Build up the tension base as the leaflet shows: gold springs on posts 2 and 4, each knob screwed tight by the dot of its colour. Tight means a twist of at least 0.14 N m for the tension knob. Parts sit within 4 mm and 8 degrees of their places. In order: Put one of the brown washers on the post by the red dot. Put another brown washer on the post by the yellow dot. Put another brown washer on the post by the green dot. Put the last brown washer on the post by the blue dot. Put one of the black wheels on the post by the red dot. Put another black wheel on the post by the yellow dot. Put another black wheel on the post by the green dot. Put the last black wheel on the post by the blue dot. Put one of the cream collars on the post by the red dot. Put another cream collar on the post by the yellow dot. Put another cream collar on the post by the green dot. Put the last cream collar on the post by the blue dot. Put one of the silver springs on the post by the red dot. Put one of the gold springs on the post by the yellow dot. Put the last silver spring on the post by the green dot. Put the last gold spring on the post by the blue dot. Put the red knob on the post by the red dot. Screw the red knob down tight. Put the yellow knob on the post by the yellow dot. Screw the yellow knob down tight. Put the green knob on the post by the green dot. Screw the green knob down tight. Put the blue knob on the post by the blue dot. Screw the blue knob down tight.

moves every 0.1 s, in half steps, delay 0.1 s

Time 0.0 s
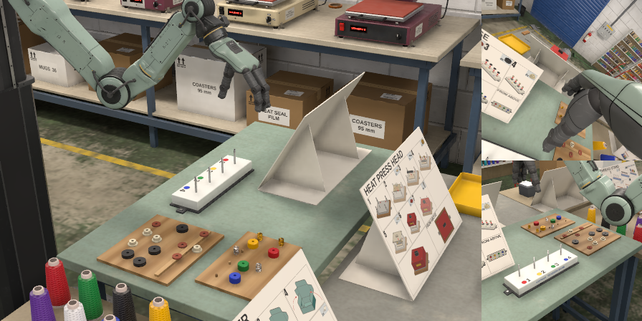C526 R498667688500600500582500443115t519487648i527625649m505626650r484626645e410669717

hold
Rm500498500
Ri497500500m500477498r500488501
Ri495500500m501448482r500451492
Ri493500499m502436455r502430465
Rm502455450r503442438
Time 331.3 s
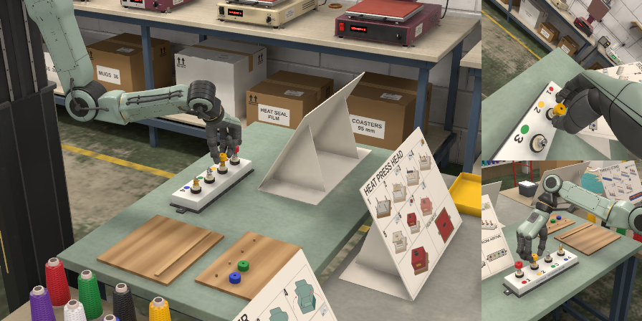C526 R481724720501600500541500591031t520531648i531581650m508581650r487548579e389677714

R502498501501412503500
R502498501501426503500
R501498498499462502500
hold
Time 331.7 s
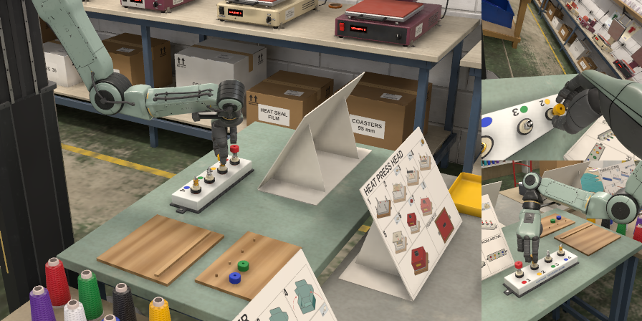C526 R482724720501600501484500599031t520531648i531581650m508581650r487548579e407670710

R497498501499498502500
hold
hold
R503502499499502502500t500502500i500495499m500497500
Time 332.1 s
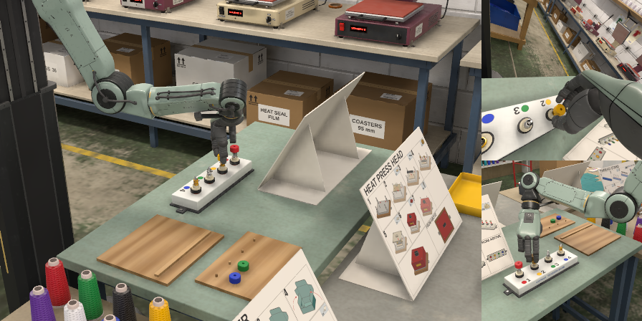C526 R481723720500600500482500598031t520531648i531581650m508581650r487548579e408670710

R501502498500504500500t500504500i500493499m500495500
R498500499500504500500t500504500m500495500
R498498499500504500500t500504500i499500500m500495500
R500498500t500503500m500499500
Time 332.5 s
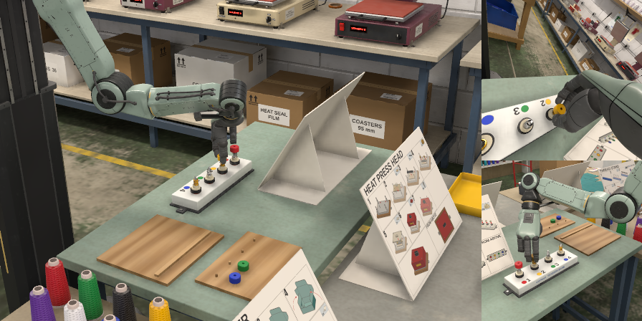C526 R481723720500600500485500599023t520535648i531576650m508577650r487548579e408670710

R500500500500502500500t500504500m500500499
R500500500500504500500t500502500i500498500m500497499
R500500500500510500500t500506498i500495499m500494498r500500498
R498500499500540500500t500507498m500493498r500500496
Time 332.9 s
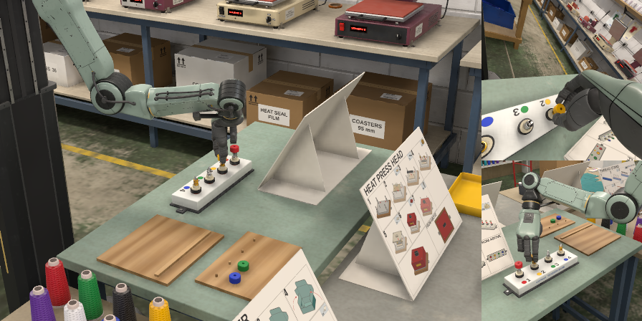C526 R482723720500600500488500599021t520536649i531577650m508577650r487548579e407670710

R498500499500570500500
R498500499500584500500t501508498i499495499m500493498r500500496
R498500499501588498500t501510498r500500497
R497500501499586497500t501511497i499494498m500492497r500500497
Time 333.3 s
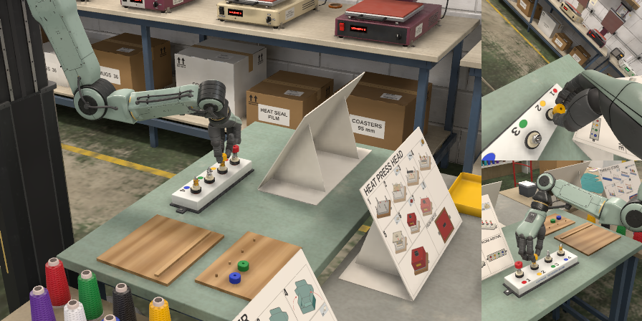C526 R481723720499600500539500592019t520537648i531576650m508575650r487548574e395675712

R497500501498580499500t501512497r500501497
R497500501500574500500r500501497
R497500501501568498500r500501497
R497500501499564497500r500501497
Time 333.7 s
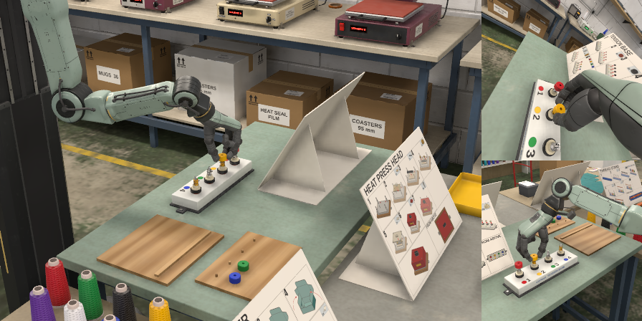C526 R481723721499600500584501554019t519537648i531575650m509575650r487549571e378679717

R497500501498562499500
R497500501498558499500
R497500501499556497500t502511497m499492497r500502499
R497500501500556500500
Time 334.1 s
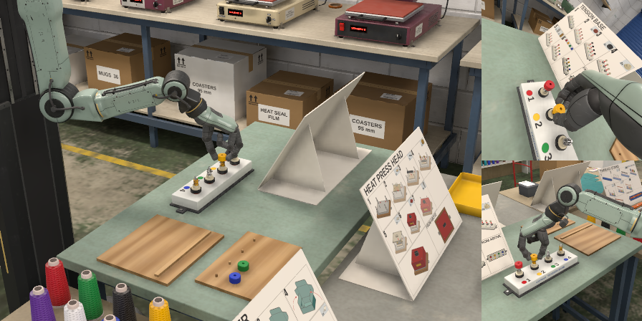C526 R481723721500600500599500511019t520537648i531575650m509575650r487550568e368679720

R499500502500554500500
R499500502498554499500
R499500502498556499500
R499500502500558500500
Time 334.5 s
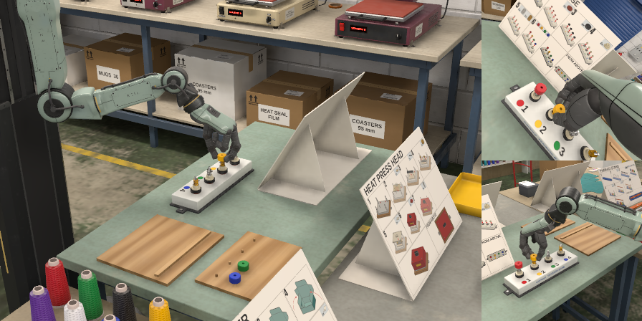C526 R481723721500600500595500469019t520537648i531576650m508575650r487552567e366679720

R499500502499558502500
R501500503499562502500
R501500503499566502500
R501500503499570502500
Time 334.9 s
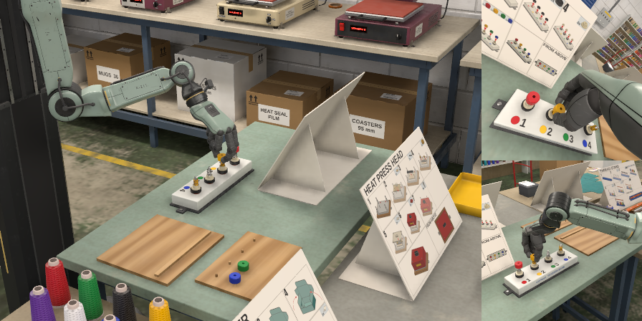C526 R481724721500600500571500429019t520537648i531576650m508575650r487552567e372679721

R501500503499578502500
R501500503501582503500
R501500503501584503500
R501498503499576502500
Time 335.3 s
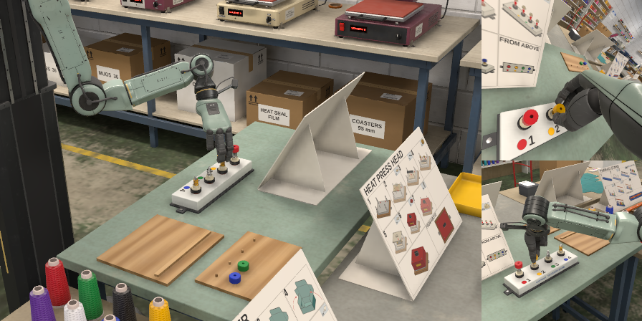C526 R481724721501600501519500402019t520537648i531576650m508575650r487552567e386677726

R501498503499544502500
hold
hold
Rt501510497m500494498
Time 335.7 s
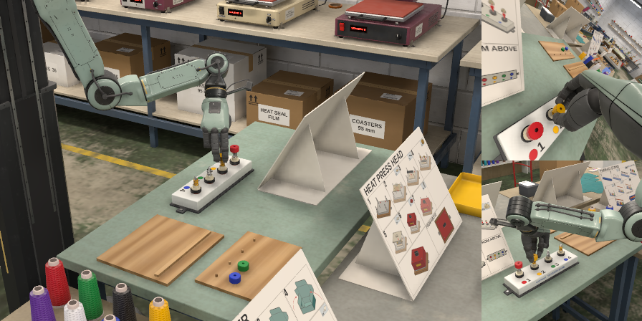C526 R481723721501600499491500400019t520537648i531576650m508575650r487552567e397674729

R502500501502496501500t500505499i499497500m500497499
Rt499500500i500501500m500501500
R499500502500496500500t500499500
Rt500499500
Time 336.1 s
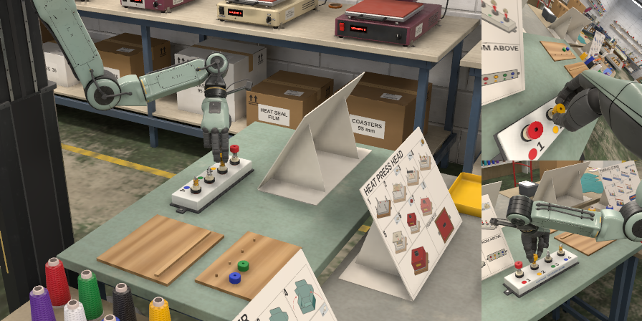C526 R481723721501600500493500400021t520537649i531577650m508576651r487552567e397674729

R500500500500490500500t500499500i500501500m500501500
R500500500502460501500t500498500i500501500m500502500
R497500501502430501500t500496500i500504500m500504500
R496500498500418500500i500503500m500504499
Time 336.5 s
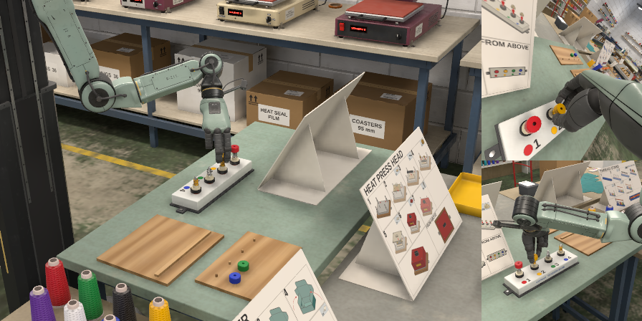C526 R481724722500600501515501401025t520535649i531579650m508579651r487552567e393675728

R496500498499416497500
R498500499499422497500i500499500r500498504
R498500499501428498500t500499500i500499500r500499506
R501500498501432498500t499499500m500499500r500499506
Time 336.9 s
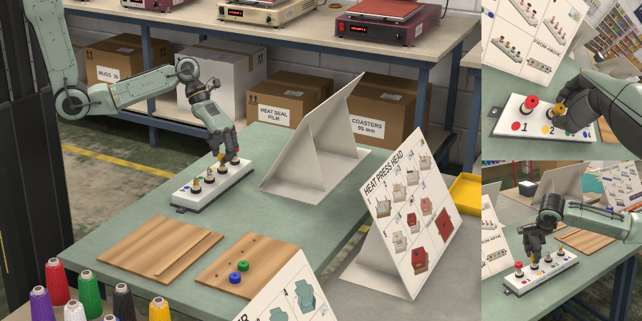C526 R481723721499600500569501427030t520532649i531581650m508582650r487551570e376679722

R499500497499436497500r500499507
R499500497501440498500i500501500
R498500499501444498500r500498505
R501498498501446498500
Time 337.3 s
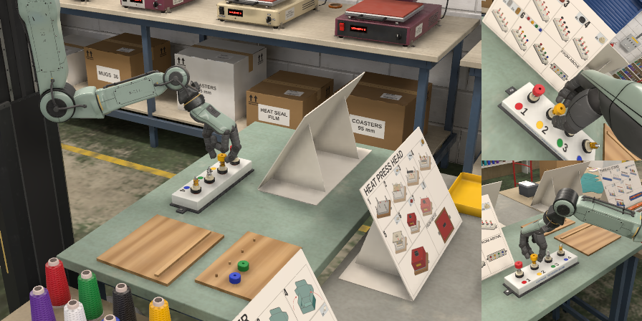C526 R481724721499600500595501468031t519531649i531581650m508581650r487549578e367679720

R499500497500446500500
R499502497500446500500
R501502498501444498500
R501500498503444499500
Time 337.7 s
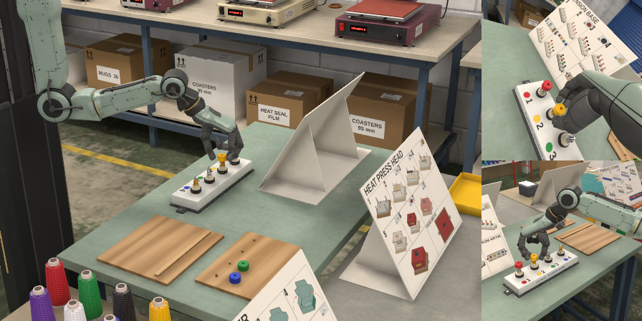C526 R481724721500600499600500509031t519531649i531581650m508581650r487548580e366679720

R501498498502444501500
R501500498499440502500
R501500498500436500500
R501500498502430501500
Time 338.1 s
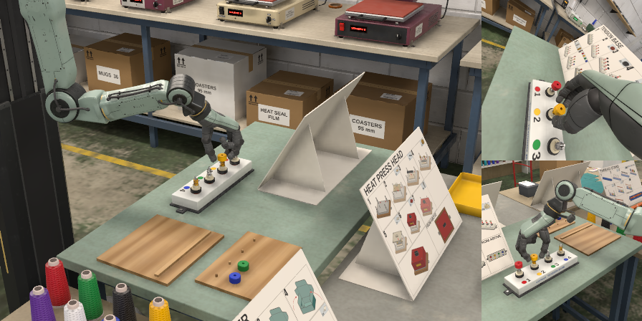C526 R481724721500600499585500552031t519531649i531581650m508581650r487548580e373679719

R501500498501426503500
R503500499499422502500
R504500497499416502500
R501500498501428503500
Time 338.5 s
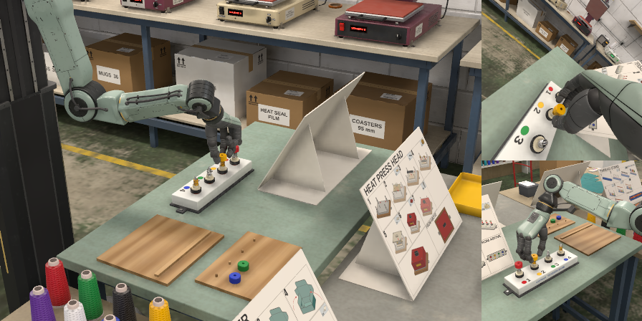C526 R481724720501600500542500591031t519531649i531581650m508581650r487548580e388677714

R500498500501462503500
hold
R498498499499498502500
hold
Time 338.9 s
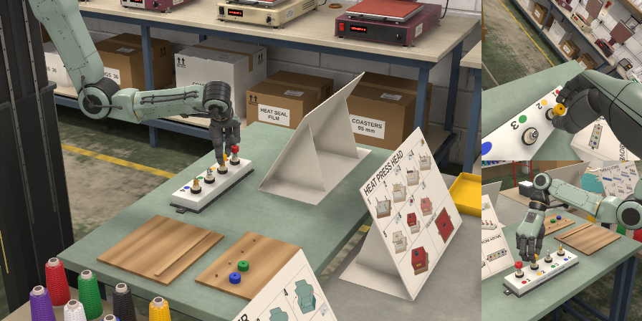C526 R481723720500600500518500598031t519531649i531581650m508581650r487548580e398674711

hold
R502502501500502500500t500503500i500497500m500498500
R502502501500504500500t500505500i500495500m500495500
Ri500495500
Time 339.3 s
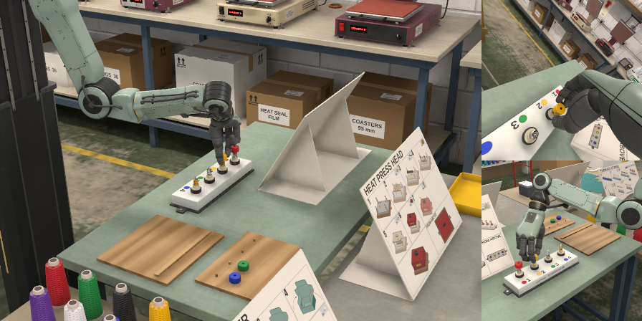C526 R482724720500600500518500598028t519533649i531580650m508580650r487548580e398674711

R498498499500502500500t500504500i500495500m500495500
R498498499500504500500t500504500i500499500m501500500
R500500500500504500500t500504499i499497499m500498499
R500500500500504500500t502514496i498492498m500493497r500501497
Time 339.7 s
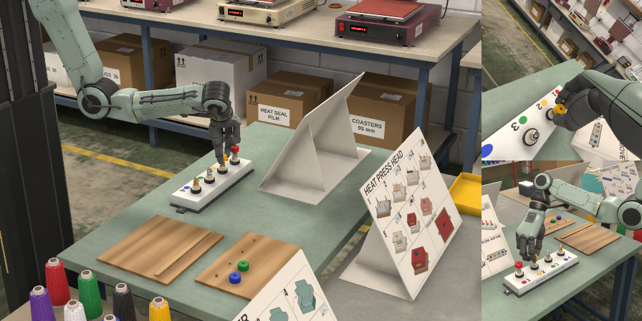C526 R481723720500600500521500598022t519536649i531577650m508577650r487548580e398674711

Rt503523492i498487496m499488495r500500496
R500500500500502500500t503526490i498486495m499487494
R500500500500510500500i498485495m499486494r500500497
R498498499500540500500t503526491r500500497
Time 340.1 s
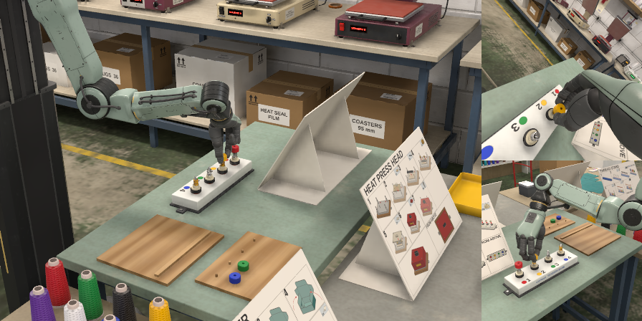C526 R481724720500600500524500597018t519538648i531575650m508575649r487548576e397674711

R497498501500568500500m500487495r500500497
R497498501498578499500r500501497
R497498501498580499500r500501497
R497500501501574498500
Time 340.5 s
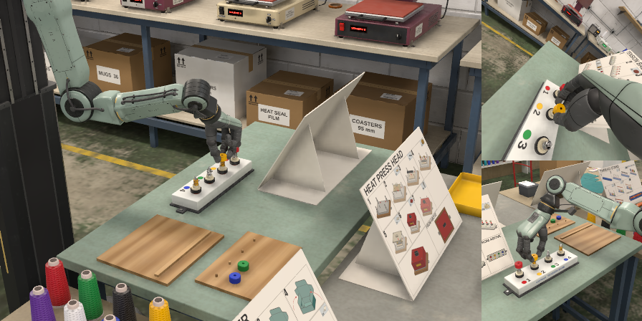C526 R481724720499600500567501574018t519538648i531575650m508575649r487549572e385677715

R497500501501568498500r500501497
R499498502498566499500
R499498502498562499500
R499498502498556499500r500502499
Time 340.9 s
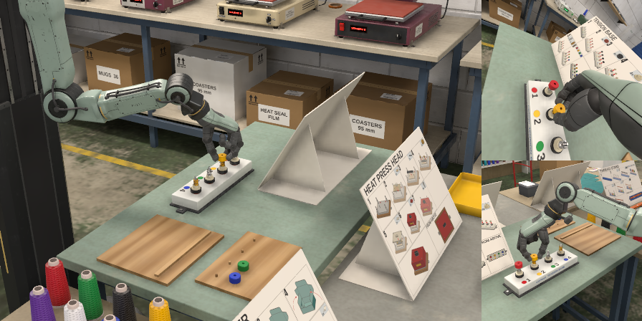C526 R481724721499600500595501530018t519538648i531575650m508575649r487550569e371679719

R499498502498554499500
R499498502498554499500
R499498502500556500500
R499498502500556500500
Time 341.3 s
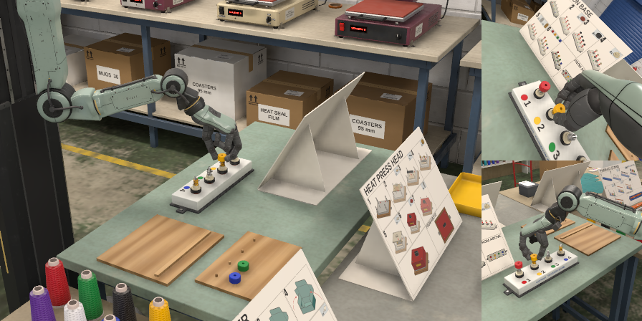C526 R481724721499600500599501488018t519538648i531575650m508575649r487552568e366679720

R499498502498556499500
R499498502498558499500
R499498502500560500500t507522492i497488496m500488495r500500499
R500498500501566503500t508517495i497491497m500490496
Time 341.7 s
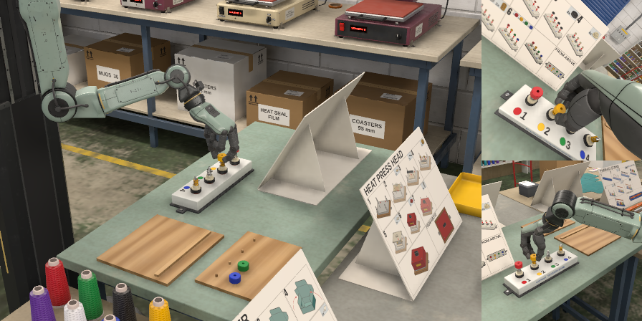C526 R481724721501600500585500447017t516539648i532574650m508576650r487552568e368679720

R500500500501570503500t509521493i497489496m499487495
R500500500499576502500t510524492i497488496m499485494
R498500499499580502500t509526491i497487496
R498498499499560502500m499485494
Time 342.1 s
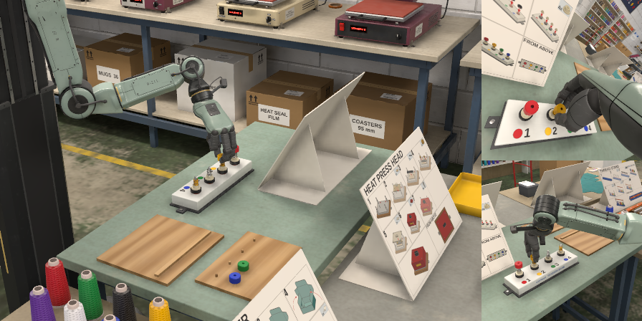C526 R481724721501600500545500410017t516539648i531574649m508576650r487552567e379678723

R497498501499526502500t511526491
Rt514526491
hold
Rt513523492i497488496m499486494
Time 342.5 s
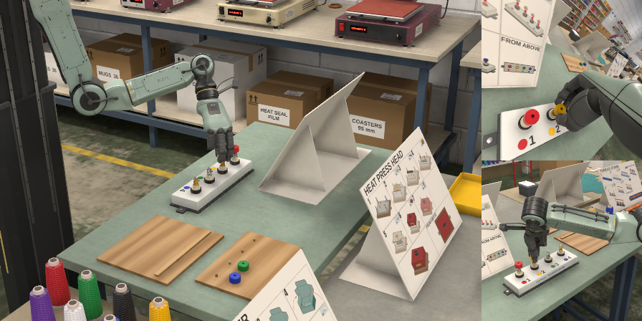C526 R481724721500600500527499404016t513539647i531574650m508576650r487552567e387677726

Rt506510498i499495499m500494498
R498500499502500501500t499500500i499500500m500501500
R498500499502498501500t500499500i500501500
R498500499500496500500m500501500
